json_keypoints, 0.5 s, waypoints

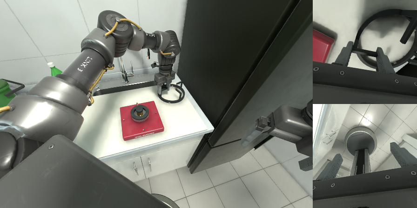R 357 -153 272, 0 0 -100, 0 -100 0, 110. L 645 267 81, -1 1 -100, 88 -48 -2, 52. Base. Head 28 47. Camera 123 38 562, 61 32 -73, 47 -88 0
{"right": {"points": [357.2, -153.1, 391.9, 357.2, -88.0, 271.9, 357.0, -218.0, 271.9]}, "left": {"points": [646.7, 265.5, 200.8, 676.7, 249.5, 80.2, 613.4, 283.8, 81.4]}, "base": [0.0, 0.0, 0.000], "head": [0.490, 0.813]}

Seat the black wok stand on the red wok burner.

{"right": {"points": [355.7, -153.8, 392.3, 355.9, -88.6, 272.4, 355.7, -218.6, 272.2]}, "left": {"points": [481.5, 282.8, 314.9, 511.8, 276.7, 194.9, 451.1, 289.1, 194.9]}, "base": [0.0, 0.0, -0.001], "head": [0.489, 0.813]}
